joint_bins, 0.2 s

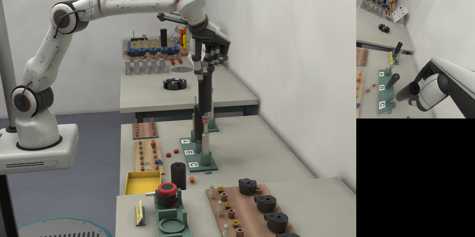R joints 26 28 60 -114 -99 134, 681 -149 354, 0 0 -100, 66 75 0, 24, tips 21 35 176, 22 96 178, 9 64 89, -14 61 79, -31 60 72. Torso joints 397. Base. Camera 425 -1483 701, 11 93 -35, 99 -13 -3

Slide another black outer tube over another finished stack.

128 127 136 125 135 121 17 128 128 128 128 128 128 128 128 128 128 128 128 128 128 128 128 128 128 128
